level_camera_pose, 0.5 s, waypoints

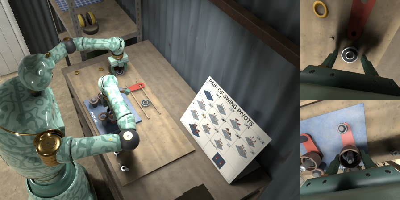R -202 1135 908, -1 100 0, 48 0 -88, 60. L -198 1197 1278, -1 100 0, 88 1 47, 70. Base. Camera 1233, -1 75 66, 100 1 0
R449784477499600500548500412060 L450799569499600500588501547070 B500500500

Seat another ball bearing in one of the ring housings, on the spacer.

R449788477499600500548500412050 L450799569500600500588500547041
